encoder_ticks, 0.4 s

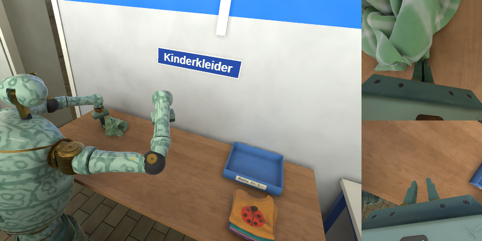R joints 102 73 -58 100 143 -133 36, 494 -423 1074, 25 10 -96, 65 -76 9, 24. L joints 95 16 -92 43 115 -91 -61, 685 192 813, 7 -3 -100, -90 42 -8, 2. Torso joints 234. Base. Camera -298 -842 1665, 80 33 -51, 41 -91 6
3205,2883,1390,3188,3676,530,2455,24,3123,2233,996,2535,3357,1011,1355,2,234,0,0,2048

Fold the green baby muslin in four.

3206,2883,1390,3189,3677,530,2456,24,3147,2277,1000,2619,3365,995,1418,0,234,0,0,2048
